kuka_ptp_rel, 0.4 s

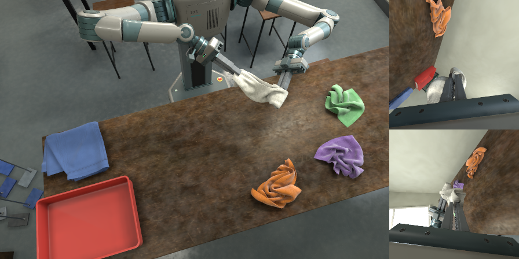R joints 133 40 -111 129 -114 32 156, 572 5 383, 57 68 -47, -31 -36 -88, 7. L joints 74 55 -59 121 -128 39 -5, 703 145 334, 76 -63 -19, 57 48 66, 4. Torso joints 713. Base. Camera 1141 -300 1238, -40 7 -91, 27 96 -4

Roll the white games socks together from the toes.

R: PTP_REL {A1 -7.35, A2 -3.07, A3 2.76, A4 -0.82, A5 -4.10, A6 4.21, A7 1.16}
R: GRIP(6.8)
L: PTP_REL {A1 -4.00, A2 -1.00, A3 4.50, A4 0.09, A5 -0.26, A6 0.23, A7 11.72}
L: GRIP(0.0)
